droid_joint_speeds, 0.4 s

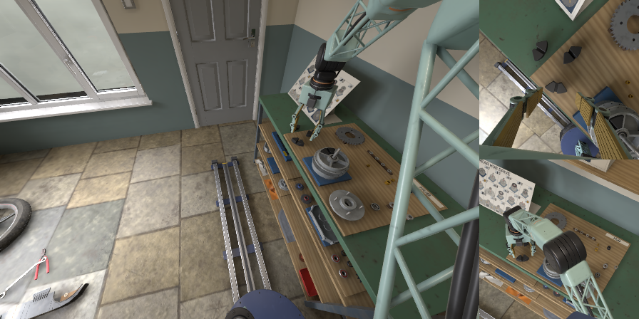R joints -43 43 85 -1 53 28, 666 593 102, -1 -2 -100, 27 -96 2, 90. Torso joints 42. Camera 25 272 646, 38 52 -77, 81 -59 0

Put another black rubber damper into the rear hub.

[-0.01, 0.07, 0.00, 0.01, -0.07, 0.09, 0.49, 0.000]
